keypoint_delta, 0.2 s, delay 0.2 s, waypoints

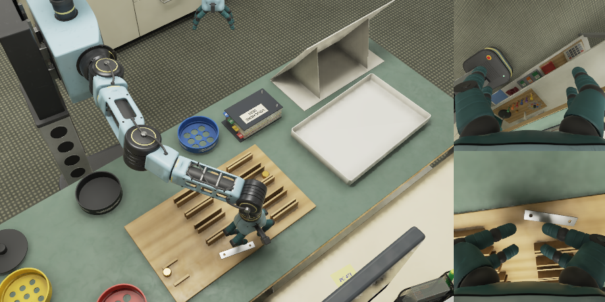R 61 1247 591, 0 100 0, -87 0 -50, 32, tips 19 -24 109, 19 24 109, -19 24 109, -19 -24 109. L -53 1191 1443, -1 100 1, 100 0 1, 112, tips 19 72 127, 19 -72 127, -19 -72 127, -19 73 127. Base. Camera 1297, 0 81 58, 100 0 0

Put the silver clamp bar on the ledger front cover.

R511522508480506488473493484t500500500i500500500m500500500r500500500 L499500501502499498502501498t500501500i500500500m500500500r500500500 B500500500
